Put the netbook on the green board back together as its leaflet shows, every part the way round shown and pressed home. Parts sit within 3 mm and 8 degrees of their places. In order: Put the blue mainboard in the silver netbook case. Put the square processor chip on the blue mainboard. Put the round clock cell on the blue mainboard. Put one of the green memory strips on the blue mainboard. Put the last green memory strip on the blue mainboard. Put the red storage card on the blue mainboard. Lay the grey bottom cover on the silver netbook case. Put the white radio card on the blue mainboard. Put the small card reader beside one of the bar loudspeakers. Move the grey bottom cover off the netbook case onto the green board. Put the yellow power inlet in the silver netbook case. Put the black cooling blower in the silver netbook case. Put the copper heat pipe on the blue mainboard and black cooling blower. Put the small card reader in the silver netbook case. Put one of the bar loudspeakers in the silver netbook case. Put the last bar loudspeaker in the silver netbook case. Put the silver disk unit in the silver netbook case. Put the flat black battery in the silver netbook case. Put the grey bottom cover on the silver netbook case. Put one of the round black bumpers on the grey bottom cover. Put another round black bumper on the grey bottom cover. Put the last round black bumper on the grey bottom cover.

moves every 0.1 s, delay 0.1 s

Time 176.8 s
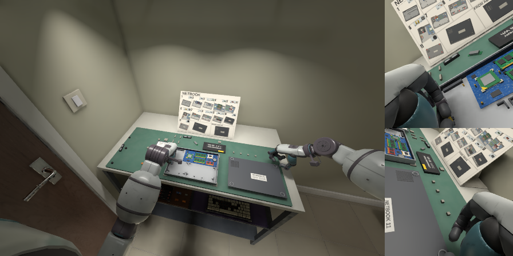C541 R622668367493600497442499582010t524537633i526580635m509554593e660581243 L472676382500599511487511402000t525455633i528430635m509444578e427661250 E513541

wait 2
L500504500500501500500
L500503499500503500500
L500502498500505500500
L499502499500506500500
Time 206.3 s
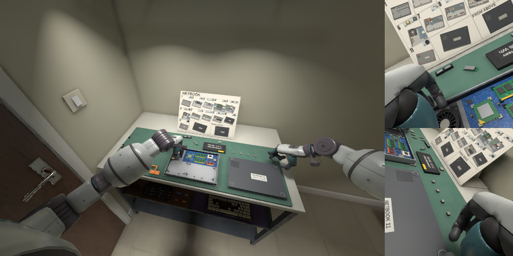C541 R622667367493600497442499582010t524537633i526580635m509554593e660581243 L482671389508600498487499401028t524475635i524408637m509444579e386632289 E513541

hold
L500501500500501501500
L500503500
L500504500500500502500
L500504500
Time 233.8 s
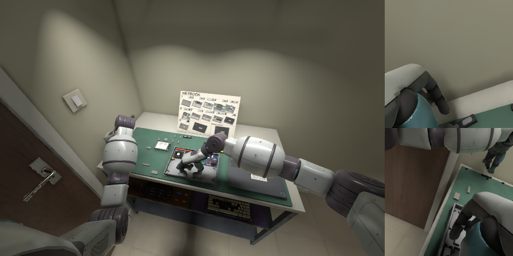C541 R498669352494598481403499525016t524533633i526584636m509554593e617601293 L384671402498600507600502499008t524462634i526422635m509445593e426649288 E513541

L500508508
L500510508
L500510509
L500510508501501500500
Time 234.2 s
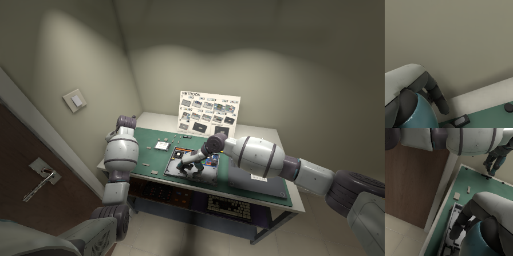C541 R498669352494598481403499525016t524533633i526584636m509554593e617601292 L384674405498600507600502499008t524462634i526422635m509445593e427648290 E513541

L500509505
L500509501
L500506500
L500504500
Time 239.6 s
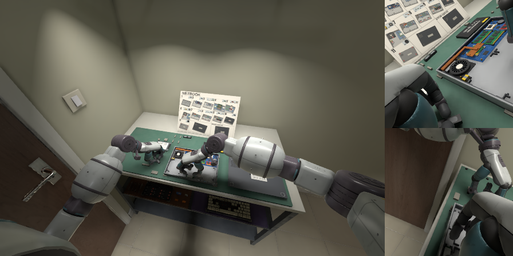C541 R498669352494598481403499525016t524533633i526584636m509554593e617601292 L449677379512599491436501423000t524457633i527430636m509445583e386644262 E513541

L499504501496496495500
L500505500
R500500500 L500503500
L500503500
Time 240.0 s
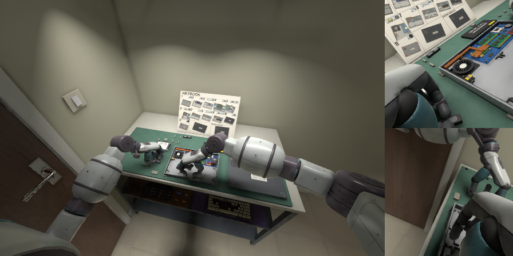C541 R498669352494598481403499525016t524533633i526584636m509554593e617601293 L449678379517598489439501421000t524457633i527430636m509445583e387644262 E513541

Lm500500501
L500502499499500500500i501503498
Lt501496499i501504498m500500499
Lt501495498m500500498
Li501505497m500500497
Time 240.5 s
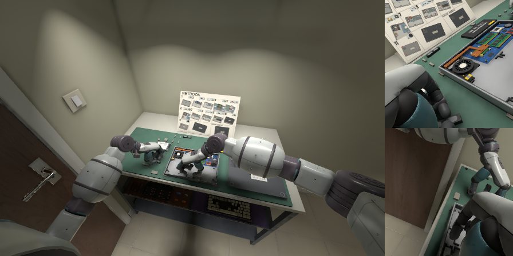C541 R498670352494598481403499525016t524533633i526584636m509554593e617601292 L449678379517598488439501421000t525457633i527429636m509445583e387644262 E513541

Lt500497499i500503499m500500499
L501500500t500501500i500501500m500500502
Li500499500
Lt500501500
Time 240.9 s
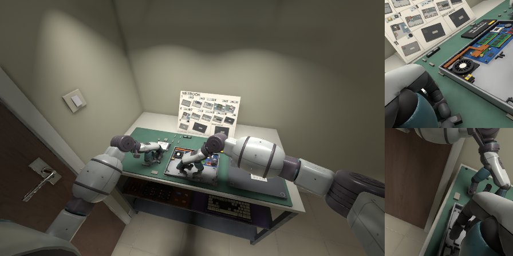C541 R498669352494598481403499525016t524533633i526584636m509554593e617601292 L449678379517598488439501421000t525458633i527429636m509445583e387644262 E513541

L500500500t500501500i500498500
L500499500t500502500i500498500
L500496500t500505500i499495500
L500493500t500504500i499494500m500501504
L500488500t500502500m500501507
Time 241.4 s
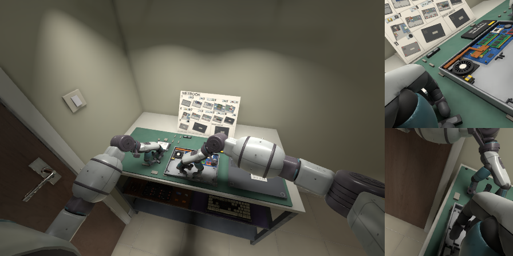C541 R498669352494598481403499525016t524533633i526584636m509554593e617601292 L449677379517598488439501421007t524462633i526424636m509445584e387644262 E513541

L500483500i500498499m500500507
L500483500m500500505
hold
hold
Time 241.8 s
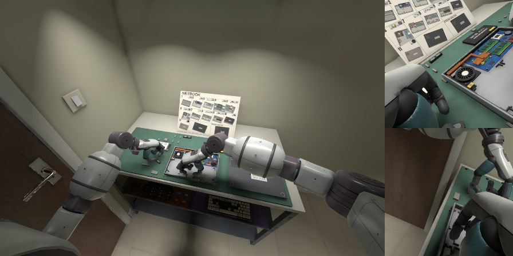C541 R498669352494598481403499525016t524533633i526584636m509554593e617601293 L449671379517598488439501421008t524462633i526422635m509446592e386643263 E513541

L500500500
hold
R500499500 L500499500500499500500t500502500i500498500
R500493500 L499499500500495500500t500505500i499494500
R502485500500501500500 L499498500500491499500t500509502i499491500
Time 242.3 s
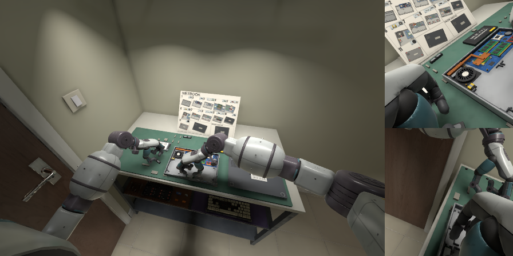C541 R498669352494598481403499525016t524533633i526584636m509554593e617600292 L449671379517598488441501420011t524464633i526419635m509446592e386643263 E513541

R510477500500504500500 L499497500500485499500t500510501i499490500e511510486
R521474499501509500500 L499497499500480500500t499510502i498490503
R537474498502516500500 L500497499500473500500t498509505i498491506
R550476497503521500500e547481464 L499496499500468500500t498506504
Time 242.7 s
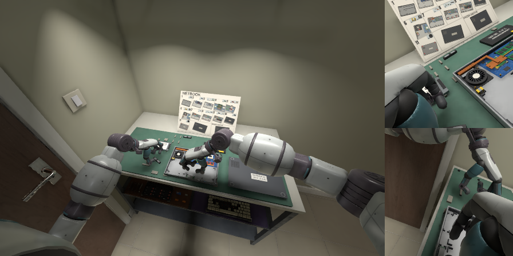C541 R506659352492598483407499537016t524533633i526584636m509554593e627595288 L448670380521597493464501407030t523477636i524406639m509446592e392648256 E513541

R558480497503524500500e550481457 L500497498500465500500t498503503e543524477
R560483497503525499500 L499497499501463500500t499501501
R561489496503526499500 L500500498501463500500
R561490497503526498500 L499499499501463500500t501500500
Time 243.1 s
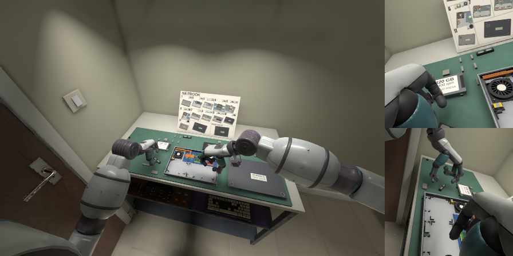C541 R530652351488599491426497567016t524533633i526584636m509554593e645589269 L448669380524597504514501401034t522480639i523404641m509446592e410657248 E513541

R561492496503527498500 L500499499500464501500e546513495
R560492497503527497500 L500501500500465501500t501500500e531507501
R560494497502527497500 L500501501500469501500e513502506
R560495498502526497500 L500502500500475501500e500499510
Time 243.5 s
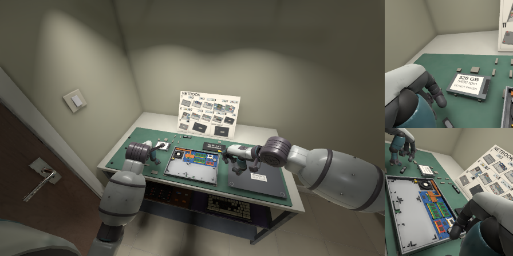C541 R554648350489599499456496590016t524533633i526584636m509554593e656584249 L447669380520597515558501418034t523479639i523404641m509446592e424661247 E513541

R561496498502526496500 L500501500500481501500e492497511
R560496497502527496500 L500501500500487501500
R560495497502527496500 L501500501500493501500
R558497497501525496500
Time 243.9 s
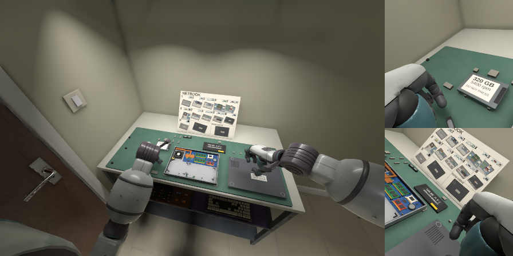C541 R580646348494600505492494599016t524533633i526584636m509554593e662580234 L447669380516597519573501432034t523479639i523404641m509446592e424661250 E513541

R551498498500522496500e507491483
R541498500500519496500e505492490
R530500500500514496500
R521499500500509497500
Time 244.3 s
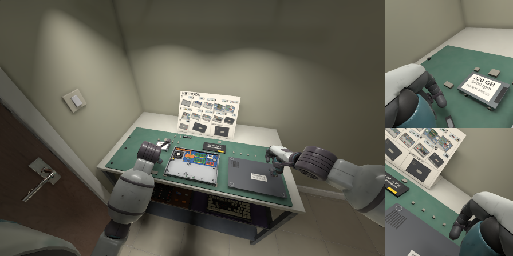C541 R597645347499600507518493598016t524533633i526584636m509554593e665577227 L447669380516597519573501432034t523479639i523404641m509446592e424661250 E513541

R511501500500505498500
R504500500
hold
hold
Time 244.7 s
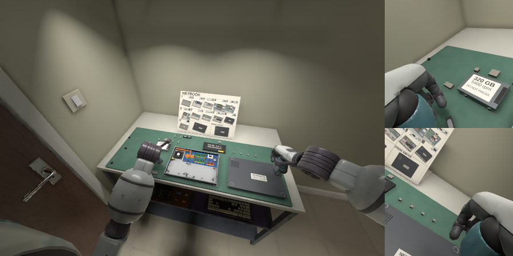C541 R600645347501600507522493597016t524533633i526584636m509554593e665577227 L447669380516597519573501432034t523479639i523404641m509446592e424661250 E513541

hold
L500504500500499500500
L500508499
L500513499500499500500e499500496
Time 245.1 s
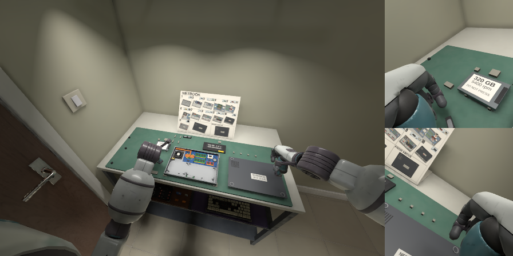C541 R600645347501600507522493597016t524533633i526584636m509554593e665577227 L447671380516597519574501432034t523479639i523404641m509446592e424661249 E513541

L500514500500499500500e499500496
L500513501500499500500e501500496
L501511500500499500500e502500496
L500508500
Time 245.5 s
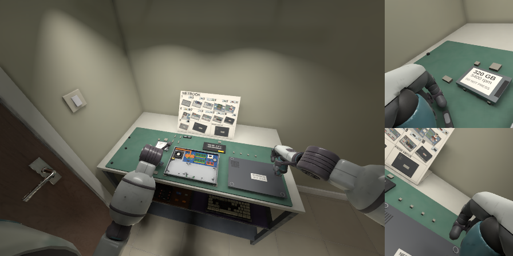C541 R600645348501600507522493597016t524533633i526584636m509554593e665577227 L447676380515597519575501434034t523479639i523404641m509446592e424661248 E513541

L500506499
hold
L500502500
hold
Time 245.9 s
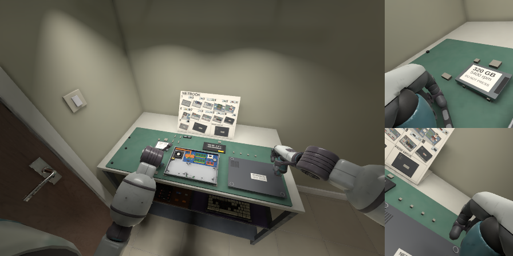C541 R600645348501600507522493597016t524533633i526584636m509554593e665577227 L447677380515597519575501434034t523480639i523404641m509446592e424661247 E513541

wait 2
L500502500i501504494
Li501505494
Lt500499500i500501501
Lt500495499i499501504m500500499
Lm500500497
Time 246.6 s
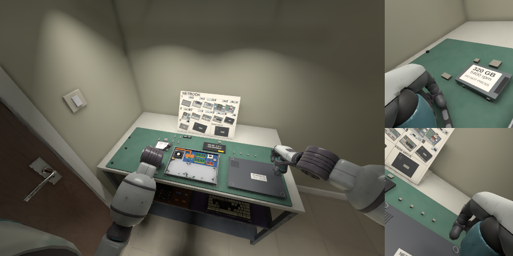C541 R600645348501600507522493597016t524533633i526584636m509554593e665577227 L447677380515597519575501434033t523479639i524406639m509446592e424661247 E513541

Lt500495498i500503499m500500496
Lm500500496
Lm500500497
hold
hold
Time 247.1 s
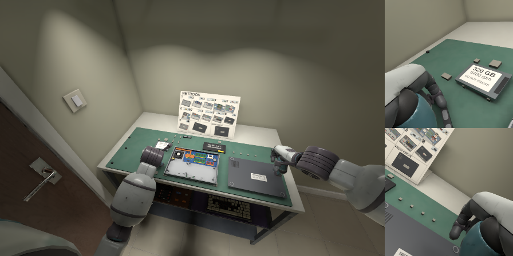C541 R600645348501600507522493597016t524533633i526584636m509554593e665577227 L447677380515597519575501434031t523477637i524406639m509446587e424661247 E513541

L499501500
L499499500
L500498500
L500498501
L500497501
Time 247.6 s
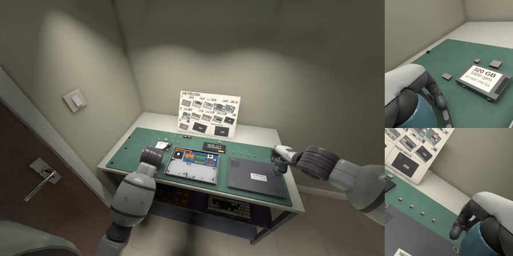C541 R600645348501600507522493597016t524533633i526584636m509554593e665577227 L447677380515597519575501434030t523477637i524406639m509446587e424661247 E513541

L500496500t501496499i501504499m500500498
L500494500m500499497
L500492500t501495499i501505499
L502486499500499500500t500494499i501506499m500500497
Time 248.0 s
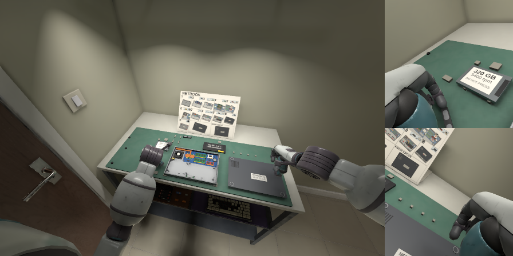C541 R600645348501600507522493597016t524533633i526584636m509554593e665577227 L447675380515597519575501434031t524477637i524406639m509445584e424661248 E513541

L504480496500498500500i501507498e501500507
L512477490501494500500t500493498m500500497e495498509
L520478483501490500500t500492498i500508498e501499507
L529482476501486500500m500499498e508501505
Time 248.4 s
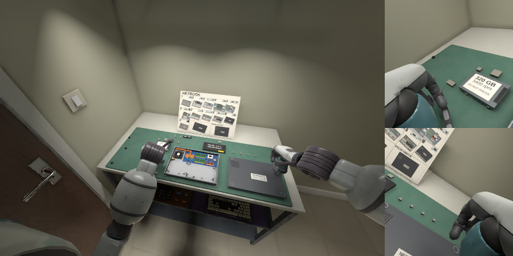C541 R600645348502600507522493597016t524533633i526584636m509554593e665577227 L452666376514597522580502440031t524477637i524407639m509445581e424661250 E513541

L535488471501484499500e516503502
L538495468502482500500e527505496
L539500468502481500500e539506491
L537506470501482500500e542506487
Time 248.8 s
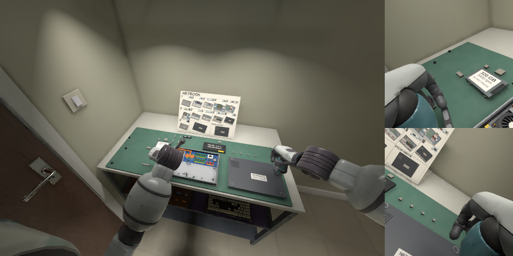C541 R600645348502600507522493597016t524533633i526584636m509554593e665577227 L466663364509596528592503461031t524477637i524407639m509444580e434663249 E513541

L533512474501485500500e538505486
L523517482500489500500e526503486
L513520489500494500500
L504517496
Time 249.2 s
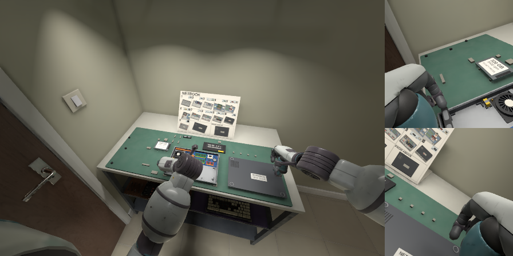C541 R600645348501600507522493597016t524533633i526584636m509554593e664577227 L475668357504595531597504476031t524477637i524407639m509444580e445664243 E513541

L501514498
L500507500499500500500
hold
hold
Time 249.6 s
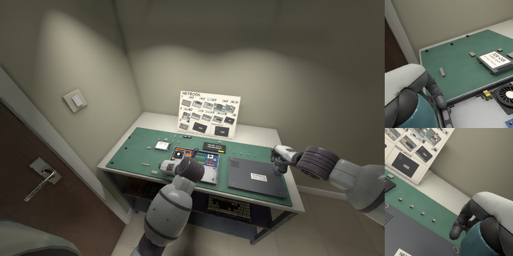C541 R600645348501600507522493597016t524533633i526584636m509554593e665577227 L475672356504595530597503476031t524477637i524407639m509444580e446664242 E513541

hold
hold
L500501499501499500500
L500503499
L500505499501499500500
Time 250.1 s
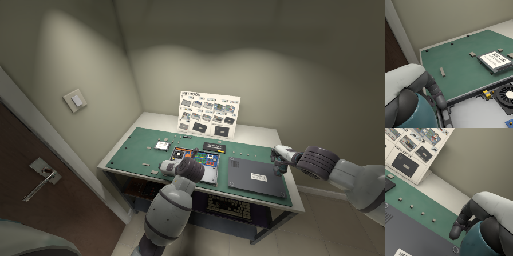C541 R600645348501600507522493597016t524533633i526584636m509554593e665577227 L475672356504595531597504477031t524477637i524407639m509444580e446664241 E513541

L500505500502499500500
L500505500
L500504500
L500503500
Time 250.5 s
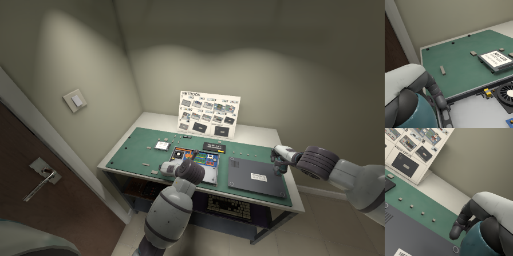C541 R600645348501600507522493597016t524533633i526584636m509554593e665577227 L475674356503595532597504478031t524477637i524407639m509444580e445664240 E513541

hold
L500502500
hold
hold
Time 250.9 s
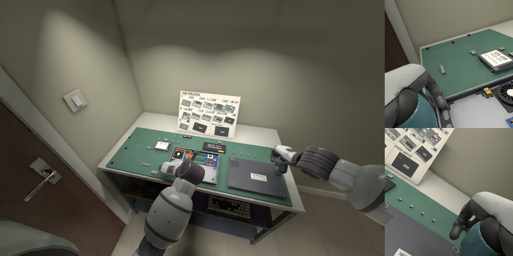C541 R600645348501600507522493597016t524533633i526584636m509554593e665577227 L475675356504595532598504478031t524477637i524406639m509444580e446664239 E513541

L500500500t499494499i501506498m500500499
Lt500498500i501502500
Lt500500501i500500501m500500501
Lt499501502i499499502m500500501
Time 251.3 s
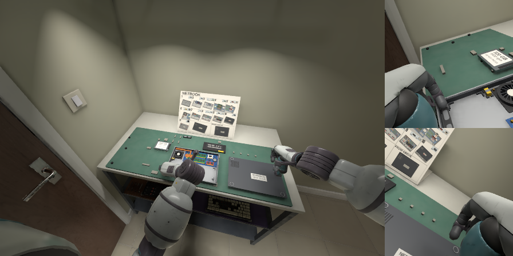C541 R600645348501600507522493597016t524533633i526584636m509554593e665577227 L475675356504595532598504478031t524477637i524406639m509444579e446664239 E513541

L500499500i499499502
L500498500i499498502
L500496500t498501501
L500493500t498501501i500499501
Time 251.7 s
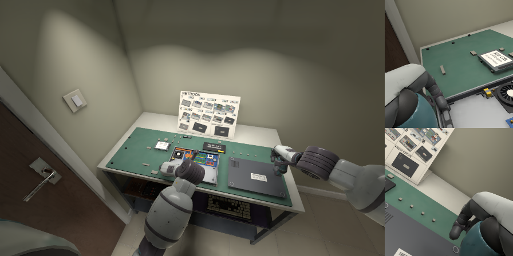C541 R600645348501600507522493597016t524533633i526584636m509554593e665577227 L475674356503595532597504478033t523478639i523405642m509444580e446664240 E513541

L500488500t499501501
L500485500t501501501m500501504e499500508
L500488500m500501508
Lt500501500i500499500m500501509
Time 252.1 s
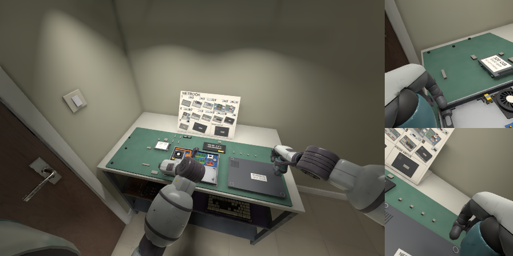C541 R600645347501600507522493597016t524533633i526584636m509554593e665577227 L475669356503595532597504478034t523479641i523404642m509445584e446664242 E513541

Lm499500507
Lm499500505
Lt500501500m500500503
L501500504t500500499i500500499m500500502
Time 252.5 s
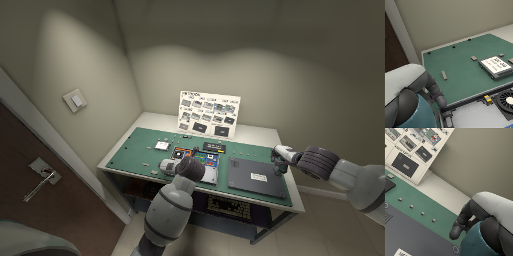C541 R600645347501600507522493597016t524533633i526584636m509554593e665577227 L475668356503595532597504478035t523480640i523404642m508446592e446664242 E513541

L503499511
L505498522499500500500
L508498532498499500500
L510498542e517494541
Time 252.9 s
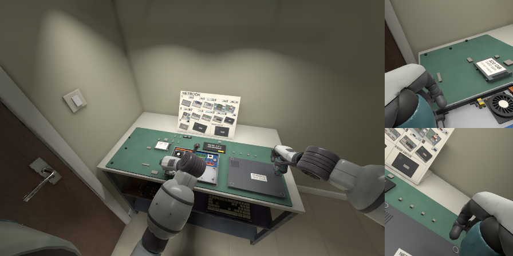C541 R600645348502600507522493597016t524533633i526584636m509554593e665577227 L477668364503595531598504478035t523480640i523404641m508446593e450663250 E513541

L513498552498499500500e519490549
L513498559498499500500e521486554
L515498563499498499500e524483555
L515501563499498499500e523480554
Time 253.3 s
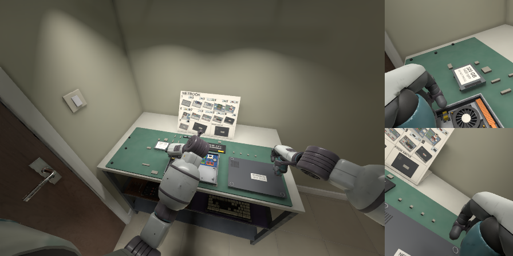C541 R600645348502600507522493597016t524533633i526584636m509554593e665577227 L483668386503596528598503481035t523480640i523404641m508446593e459658271 E513541

L516501563499499499500e520477555
L515500564499499500500e508471560
L514502562499499500500e507468558
L511503557499499499500e512468550
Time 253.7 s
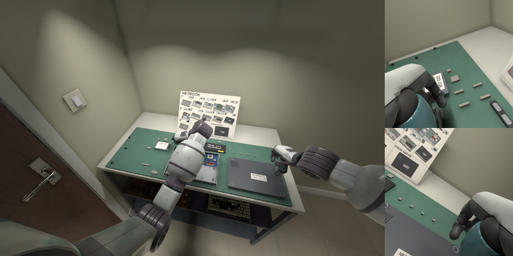C541 R600645348502600507522493597016t524533633i526584636m509554593e665577227 L489669412501597525598503483035t523480640i523404641m508446593e464647294 E513541

L511503548499499499500e516472539
L509502537
L507501527500500499500e506482523
L504500517e499487515
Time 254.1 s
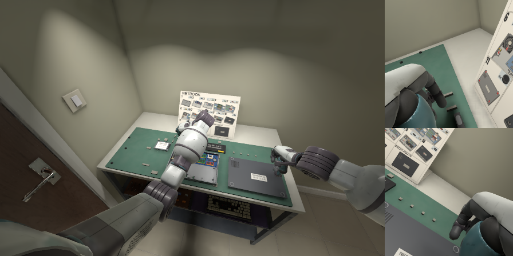C541 R600645347501600507522493597016t524533633i526584636m509554593e664577227 L493670428502597523599502484035t523480640i523404641m508446593e470636308 E513541

L501500508e497494507
L500501501501500500500
hold
hold
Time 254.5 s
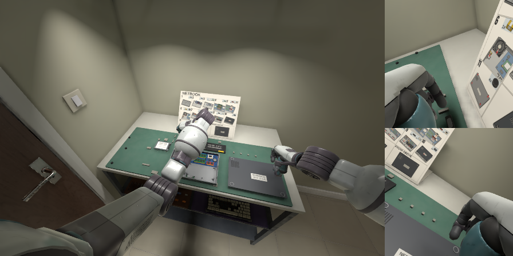C541 R600645347501600507522493597016t524533633i526584636m509554593e665577227 L494670430502597524599502484035t523480640i523404641m508446593e470635310 E513541

hold
hold
L499501500
hold
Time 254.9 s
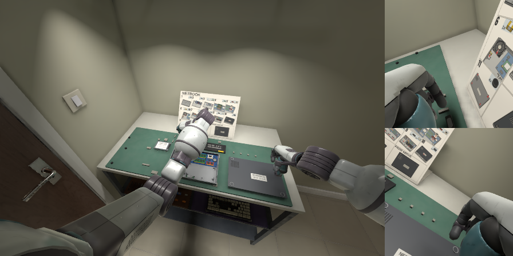C541 R600645347501600507522493597016t524533633i526584636m509554593e665577227 L493670430502597524599502484035t523480640i523404641m508446593e470635310 E513541

L500501500
hold
hold
hold
L500503500
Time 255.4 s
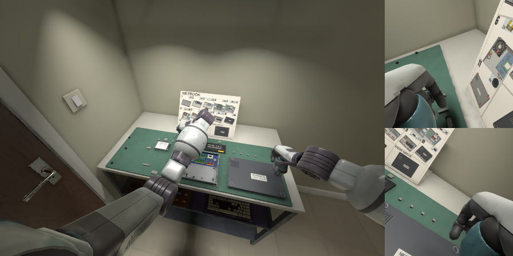C541 R600645347501600507522493597016t524533633i526584636m509554593e665577227 L493670430502597524599502484035t523480640i523404641m508446593e470635310 E513541

L500507500
L500512500
L500513500
L500512500
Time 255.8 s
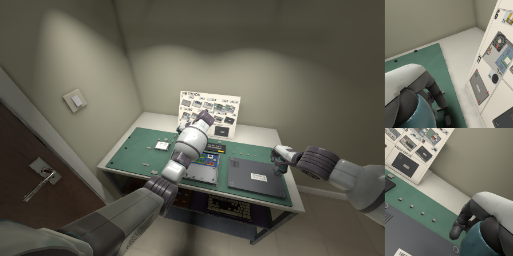C541 R600645347501600507522493597016t524533633i526584636m509554593e665577227 L493674430502597524599502484035t523480640i523404641m508446593e470635309 E513541

L500510500
L500507500
L500504500
L500502500
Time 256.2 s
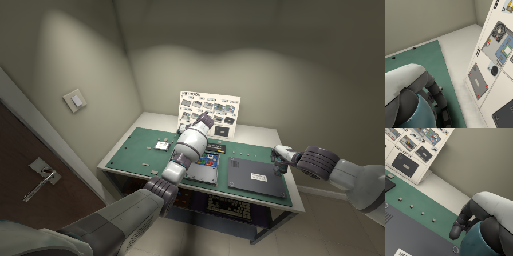C541 R600645347501600507522493597016t524533633i526584636m509554593e665577227 L493677430502597524599502484035t523480640i523404641m508446593e470635309 E513541

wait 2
L500501500i501504494
L500502500i500501500
Lt500496499i500503501m500500499
Lt501495500m500500496
Lt500495499i500503500
Lm500500496
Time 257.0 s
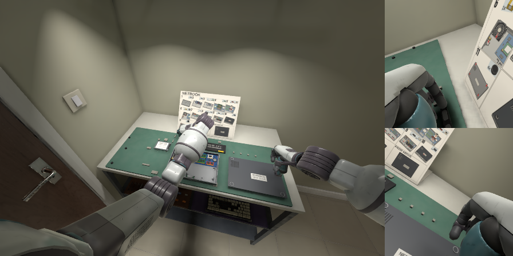C541 R600645348501600507522493597016t524533633i526584636m509554593e665577227 L493677430502597524599502484032t523479639i523406640m508446590e470635309 E513541

Lm500500497
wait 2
L500500500
L500499500
L500498500
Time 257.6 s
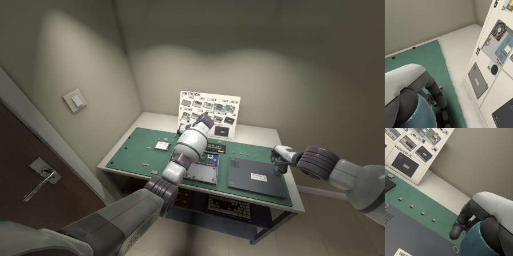C541 R600645347501600507522493597016t524533633i526584636m509554593e665577227 L493677430502597524599502484032t523478639i523406640m508446587e470635309 E513541

L500498500
L500497500m500500499
L500496500i500502499
L500494501t501498499i501503499
